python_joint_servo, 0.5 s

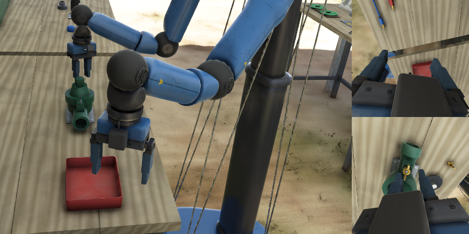R joints 16 11 104 0 -114 60, 477 -332 133, 1 -1 -100, -97 -23 -1, 36. L joints 24 47 69 0 -114 28, 628 458 269, 3 1 -100, 78 -62 1, 94. Torso joints 803. Camera 910 1146 810, -44 -76 -48, -89 45 9
right.servo_j([0.283, 0.193, 1.806, -0.003, -1.986, 1.051])
right.gripper.move(0.036)
left.servo_j([0.416, 0.821, 1.203, -0.001, -1.994, 0.485])
left.gripper.move(0.094)
torso.move(0.803)

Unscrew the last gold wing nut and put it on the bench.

right.servo_j([0.280, 0.208, 1.703, -0.002, -1.913, 1.129])
left.servo_j([0.416, 0.822, 1.200, 0.000, -1.993, 0.485])
